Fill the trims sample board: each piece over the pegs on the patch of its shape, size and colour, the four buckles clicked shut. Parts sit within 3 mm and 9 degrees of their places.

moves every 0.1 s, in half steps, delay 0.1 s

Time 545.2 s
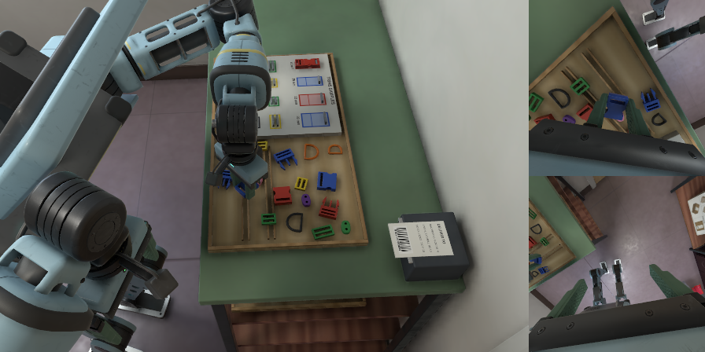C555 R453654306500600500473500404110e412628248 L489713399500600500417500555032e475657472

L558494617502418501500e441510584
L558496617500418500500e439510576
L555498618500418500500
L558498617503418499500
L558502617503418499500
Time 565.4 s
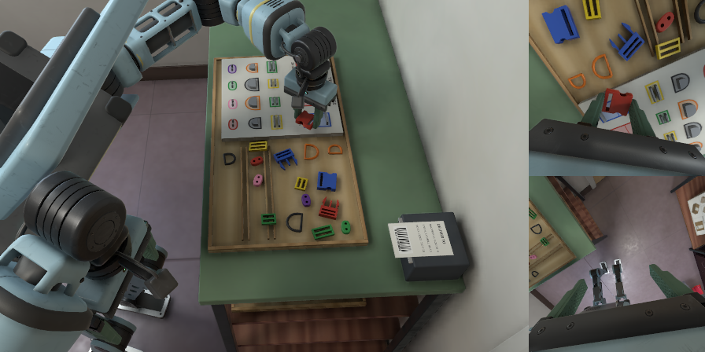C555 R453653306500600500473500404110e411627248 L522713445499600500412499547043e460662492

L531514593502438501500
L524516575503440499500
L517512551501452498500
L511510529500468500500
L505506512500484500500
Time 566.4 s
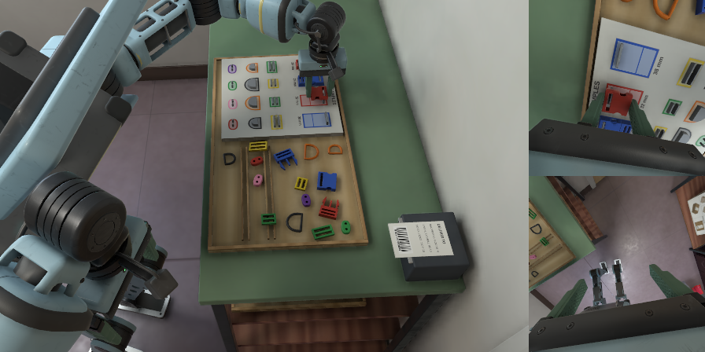C555 R453653306500600500473500404110e411627248 L529717466499600501400500493043e458664494

L500514500
L500514500
L500514500
L500512500
L500508500
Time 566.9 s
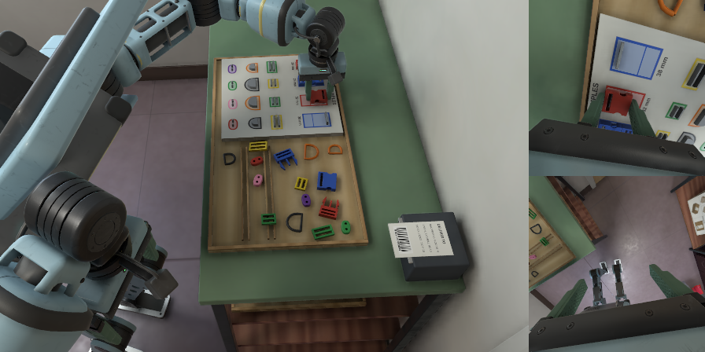C555 R453653306500600500473500404110e411627248 L529721466500600502400500493043e458665494

L500504500500500500510
L500502500500500500509
hold
hold
L500498500
L500488500
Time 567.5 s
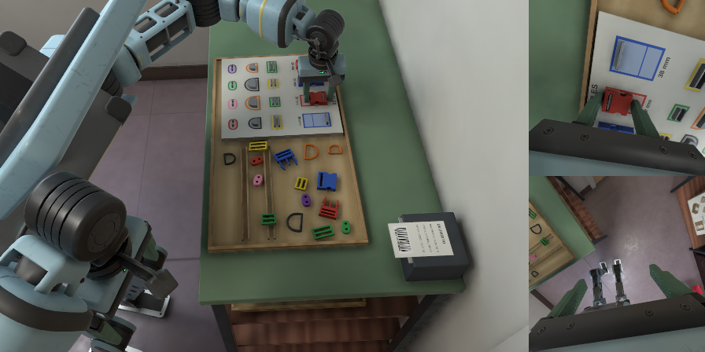C555 R453653306500600500473500404110e411627248 L529722466500600502400500493052e458665494

L500476496
L499464481500502500500
L500458459500506500500
L501466429500510500500e523478476
L503478405500510500500
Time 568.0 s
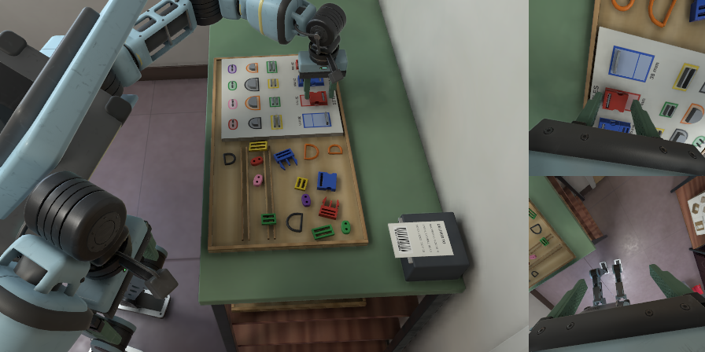C555 R453653306500600500473500404110e411627248 L529713458500600501400500497052e460662491

L502488394500510500500
L502496391499510502500
L502500391499512502500
L502500391500512500500e544490442
L501502393500512500500e540488440
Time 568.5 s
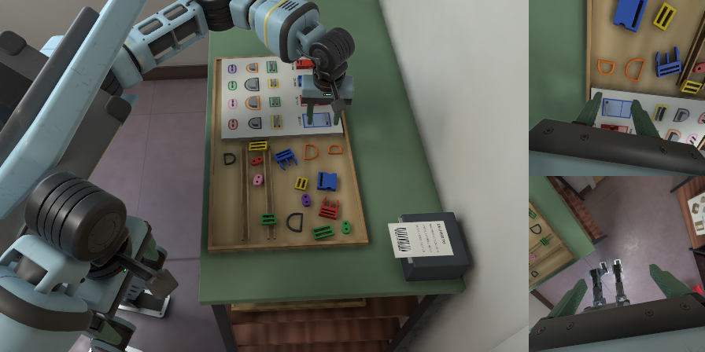C555 R453653306500600500473500404110e411627248 L530712432499600502400499507052e472659478

L501504393498510499500e541492436
L501508393498510499500e538494432
L502508394500512500500
L502510394499512502500
L501514395497510501500
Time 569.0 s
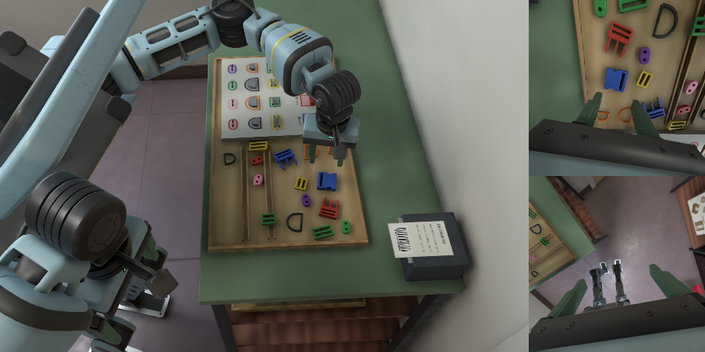C555 R453653306500600500473500404110e411627248 L530713400499600501402499518052e482658459

L502518407498510499500
L502516423500512500500
L501514445500512500500
L500512468498510499500
L501506487
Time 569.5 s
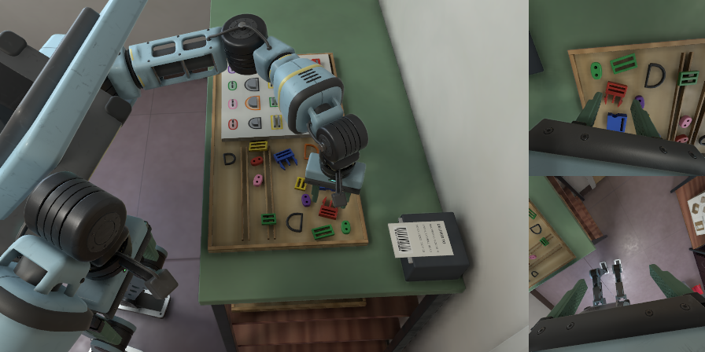C555 R453653306500600500473500404110e411627248 L531717382499600501404499527052e486660444

hold
hold
hold
L501510503
L501520503500498500500
L502526501
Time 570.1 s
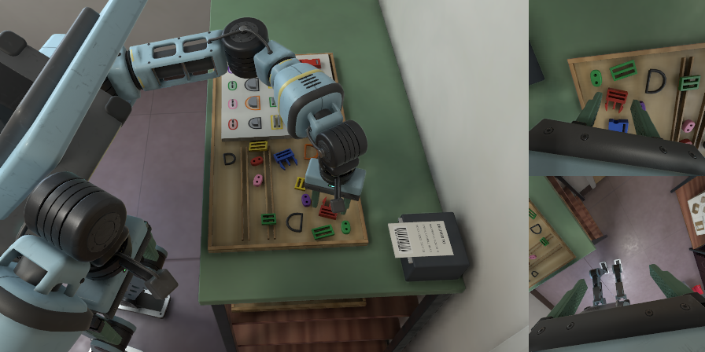C555 R453653306500600500473500404110e411627248 L531720382500600500404500528052e487661444

L500528500
L500524500
L500516500
L500508500
L500504500
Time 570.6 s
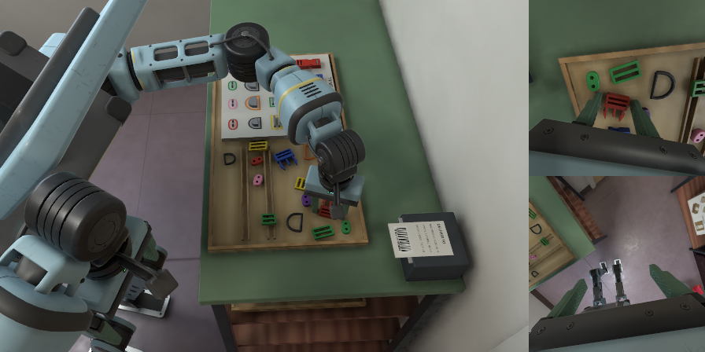C555 R453653306500600500473500404110e411627248 L531725381500600500404499527052e487664444

L500502500
L500502500500500500460
L500500500500500500460
L500500500500500500460
L500500500500500500490
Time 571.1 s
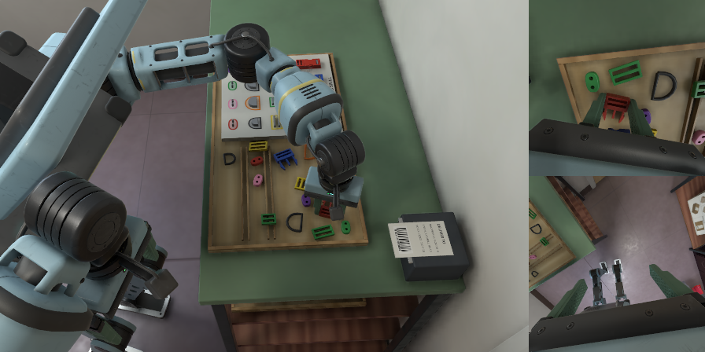C555 R453653306500600500473500404110e411627248 L531725381500600500404500527039e487664444

L500498500500500500490
L500490500500500500490
L499478502e499484502
L496462516500506500500e494472515
Re503500499 L492452535500512500500e490474534
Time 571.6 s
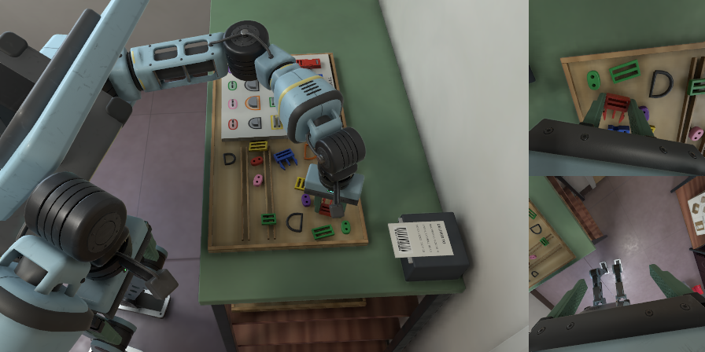C555 R453654306499600500473500404110e411628248 L530721383500600501404499529039e486661446

L487456559500522500500
L481478583502532501500
L481478590500536500500
L480486592500536500500
L479492591502536501500
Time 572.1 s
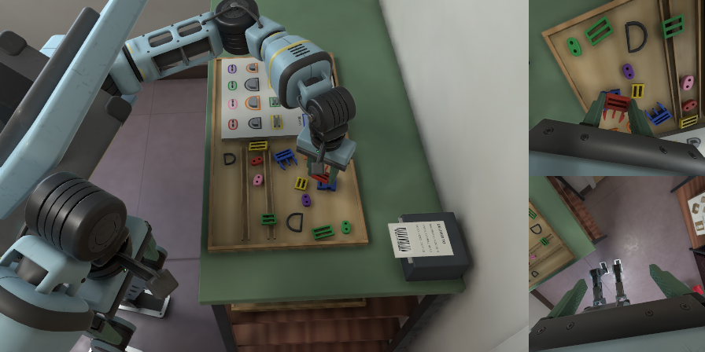C555 R453653306500600500473500404110e412628248 L526713403500600500416500554039e480659465

L478496593502536501500
L479498594502536501500e455502571
L479500594499536502500e453502568
L479500591499536502500
L479502591500538500500
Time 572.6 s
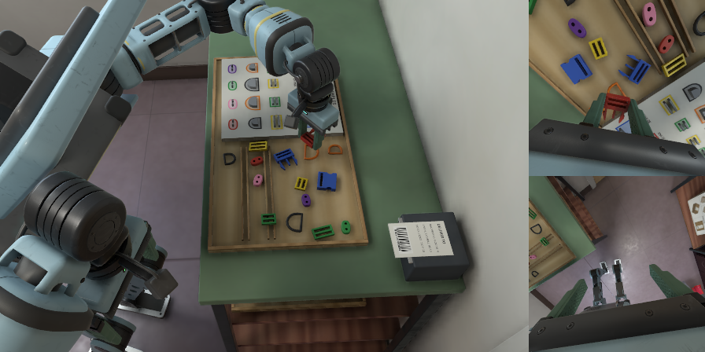C555 R453653306500600500473500404110e412628248 L520712428500600500438500579039e467660484

L480504592502538501500
L480506592502536501500
L480508592500536500500
L480510589500536500500
L481512583500536500500
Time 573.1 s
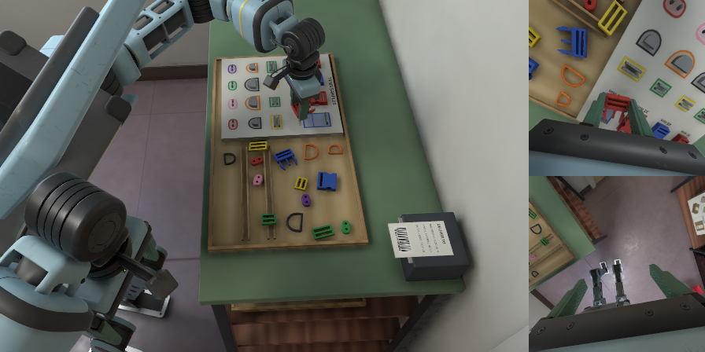C555 R453653306500600500473500404110e412628248 L514714453499600500469500595039e453665498

L484514574502536501500
L490512551502532501500
L494510531500526500500
L497506514501514498500
hold
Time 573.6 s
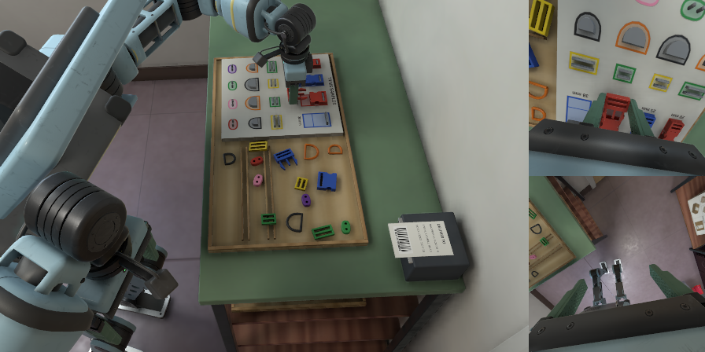C555 R453653306500600500473500404110e412628248 L512717465500600501493499600039e445667503

L501500498
hold
L501502498499500502500
L501508498498500503500
L503514499498500503500
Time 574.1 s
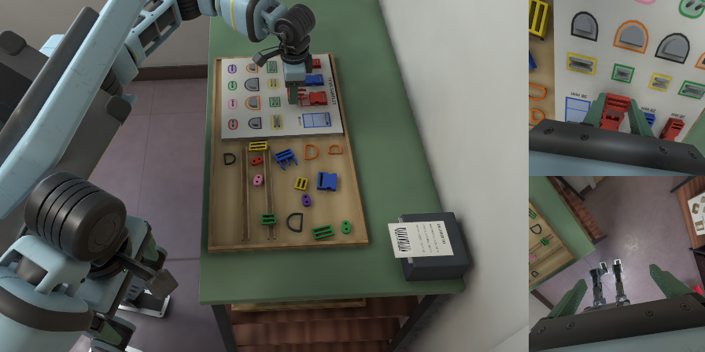C555 R453653306500600500473500404110e412628248 L512718465498600500493500600039e446667502

L503518499
L502518501
L504512500
L511506501
L518502501
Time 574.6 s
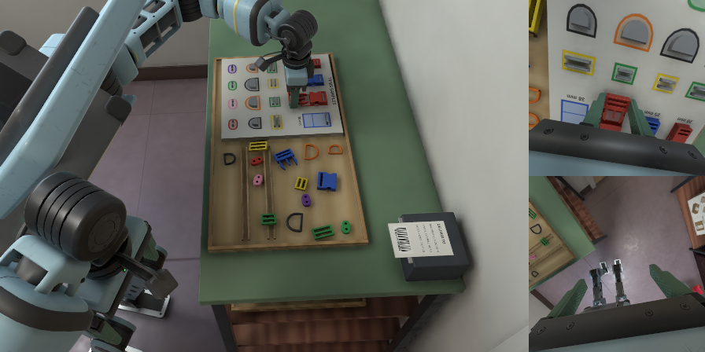C555 R453653306500600500473500404110e412628248 L514721465498600500493500600039e447668502

L524502502
L529500502
Re500502500 L529500502e522490485
L522500501
L516500500500500500510
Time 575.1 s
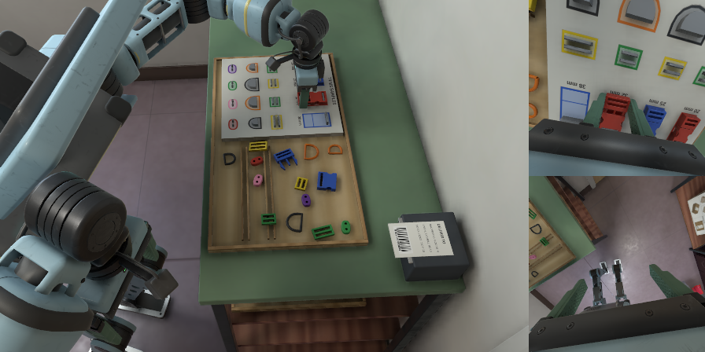C555 R453654306500600500473500404110e412628248 L520721465497600500493500600039e452666499

L506500501500500500509
L500500500
hold
L500498500
L500490500
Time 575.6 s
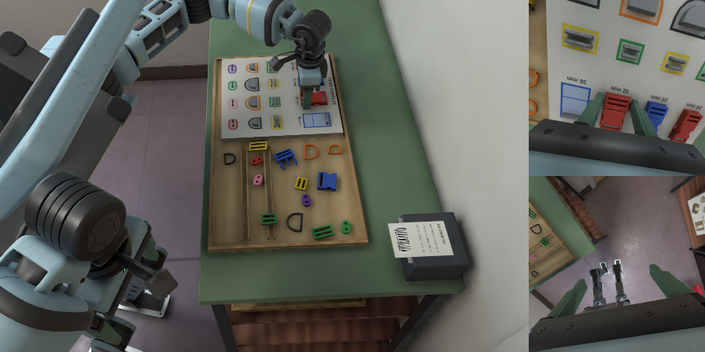C555 R453653306500600500473500404110e412628248 L521721466497600500493500600048e452666498

L500480500500498500500
L503480499500478500500
L507486499502454501535
L511494501502426501500
L511498501503406499500
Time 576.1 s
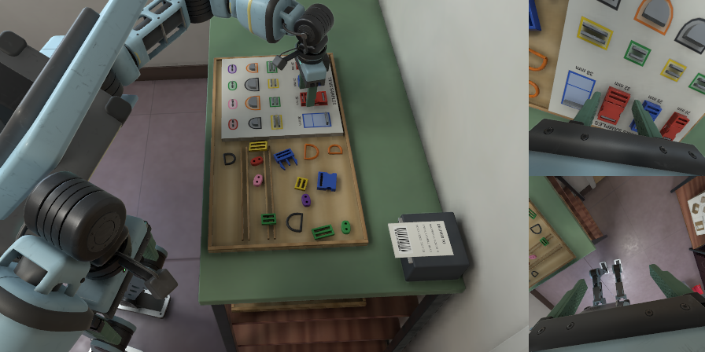C555 R453653306500600500473500404110e412628248 L522718466497600500454499589078e453665498

L511500501503398499500
L513500501501396498500e509496496
L513500501501394498500e507494495
L513500501501398498500e507496495
L511504501501416498500e506500497
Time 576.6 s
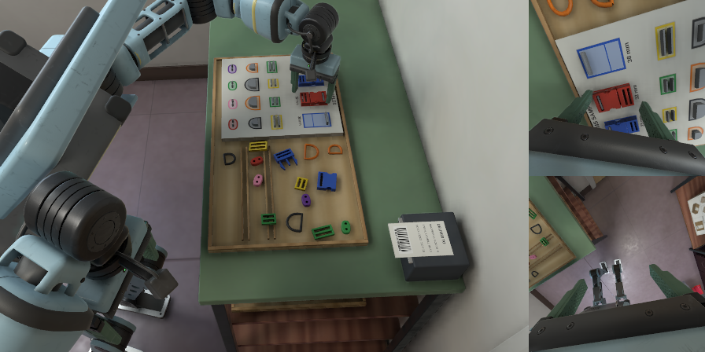C555 R453653306500600500473500404110e412628248 L525718466499600501403499523083e455665496

L506506501501438498500e505500498
L503512499500466500500
L502516501
L500516500
L500512500500500500460
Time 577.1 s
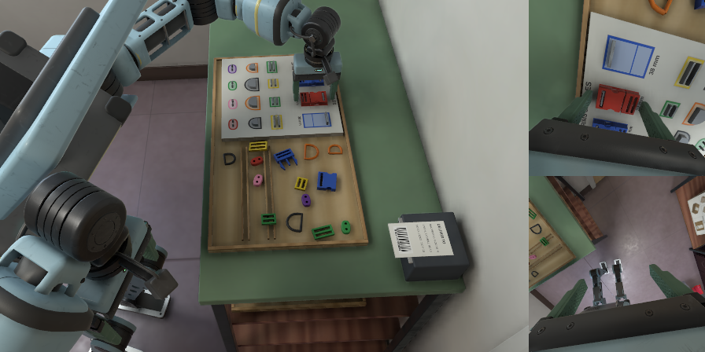C555 R453653306500600500473500404110e412628248 L526721466499600501400499494083e456666496

L500508500500500500460
L500504500500500500460
L500504500500500500460
L502506501501500503460
L502514501501500507460
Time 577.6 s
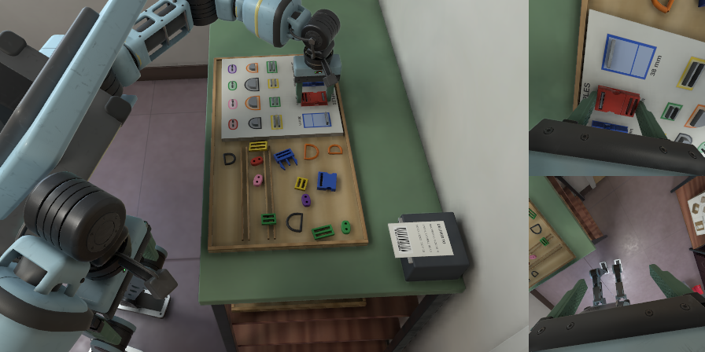C555 R453653306500600500473500404110e412628248 L526722466498600501400498493066e456666495

L504522500499500511460
L507532499498500512500
L511538501
L512540502499500511500
L510540503
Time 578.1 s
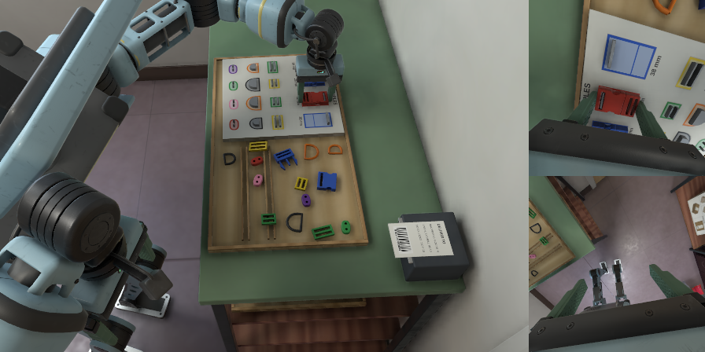C555 R452653306500600500473500404110e412628248 L527721466496600501400496493066e458666494

hold
hold
L501530503499502511500
L495522502499502506500
L492512502500502500500
L490504501500502496500
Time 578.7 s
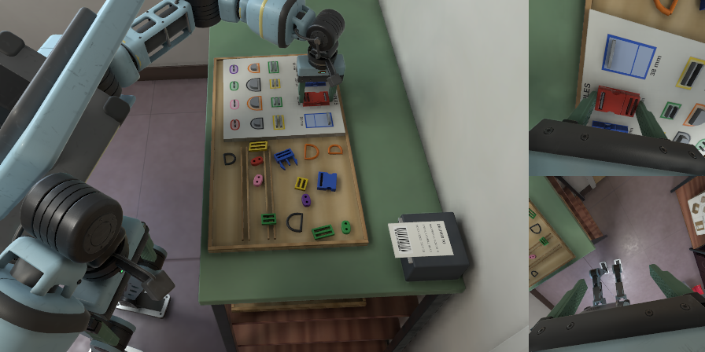C555 R453654306500600500473500404110e412628248 L527722466497600501400497493066e457666495

hold
L496502500500500500500
hold
hold
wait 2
L496502500500500500517
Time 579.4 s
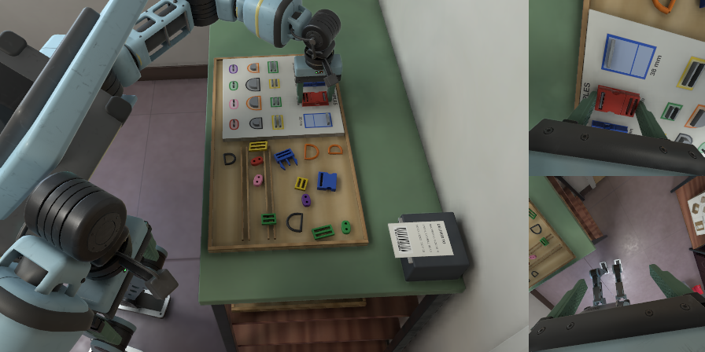C555 R453653306500600500473500404110e412628248 L527722466499600501400499494066e456666496

hold
hold
hold
L502498501
L502490501
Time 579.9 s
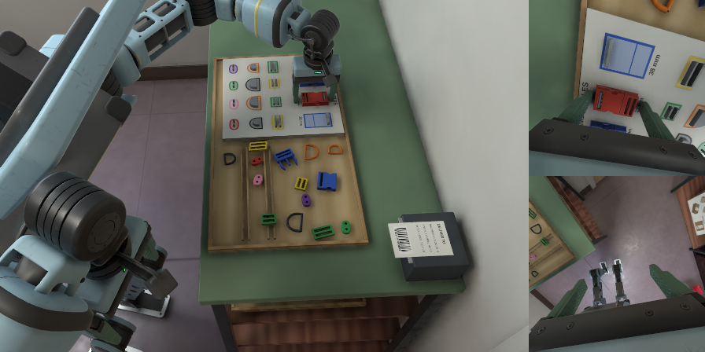C555 R453653306500600500473500404110e412628248 L526721466499600501400499493083e456666496

L499476497
L499462481500494500500
L501456457500484500500
L504464424500466500500e530478471
L504480399500448500474e539478462
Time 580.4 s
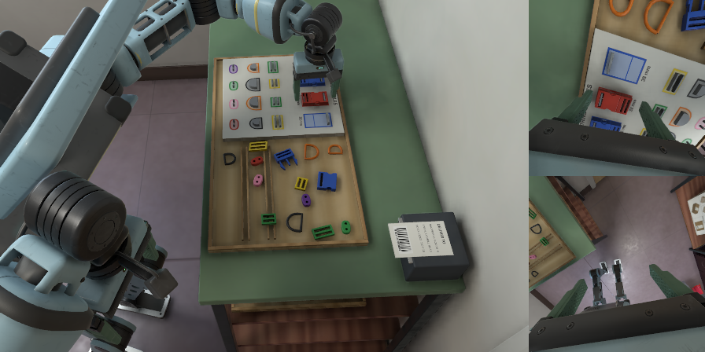C555 R453653306500600500473500404110e412628248 L526713457499600501402500481083e459663493

L505490388500438500500e546484455
L504498387499434502500e546488450
L505502386500432500500e547488444
L506508387500430500500e550490436
L506512387500430500500e547492432
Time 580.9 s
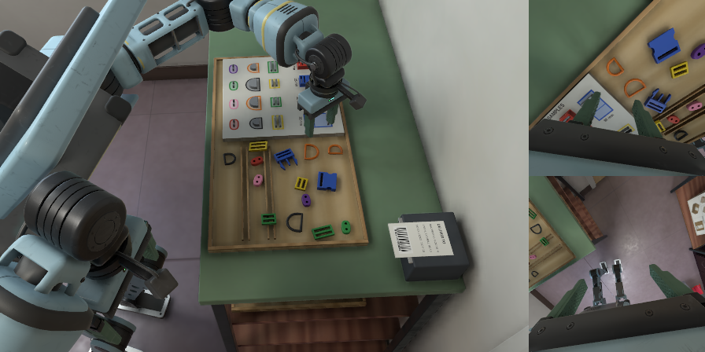C555 R453653306500600500473500404110e412628248 L528713424499600501435500424057e472659478

L505516393500432500500e542498434
L503518405500432500500e536498435
L503518426498436499500
L502514451498450499500
L501512473500466500500
